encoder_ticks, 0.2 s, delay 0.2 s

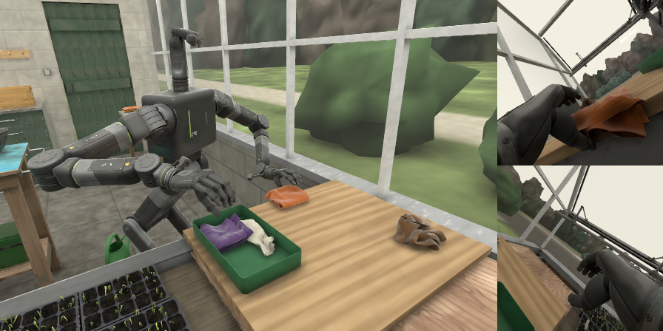R joints -53 67 51 128 12 -24 65, 441 -447 1030, 70 -3 -71, 71 -4 70, 50, tips 15 15 125, 21 79 125, 4 79 126, -12 80 122, -28 81 110. L joints 37 57 -92 106 -93 -50 143, 426 145 803, 72 -44 -53, -46 28 -85, 89, tips 14 5 124, 21 -99 126, 4 -98 125, -13 -98 122, -28 -99 105. Torso joints 283. Base. Camera 782 -996 1379, -41 84 -36, 91 42 -4
1442,2814,2632,3500,2190,1772,2789,50,15,15,125,21,79,125,4,79,126,-12,80,122,-28,81,110,2472,2698,1002,3253,991,1476,3680,89,14,5,124,21,-99,126,4,-98,125,-13,-98,122,-28,-99,105,283,0,0,2048

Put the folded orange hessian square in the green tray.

1442,2814,2632,3500,2190,1772,2789,50,15,14,125,21,79,125,4,79,125,-12,80,122,-27,81,109,2464,2692,1005,3270,1005,1475,3651,88,15,5,124,21,-99,126,4,-98,125,-12,-98,122,-28,-99,105,283,0,0,2048
